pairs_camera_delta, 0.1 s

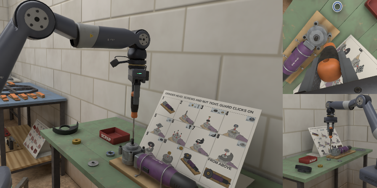R -23 24 810, -5 98 17, -20 -18 96, 31. Camera 411, 6 -98 -17

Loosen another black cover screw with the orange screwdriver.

position x=+0 y=+2 z=+1 rotation rx=+1.7 ry=-29.5 rz=-5.1 grip=-31
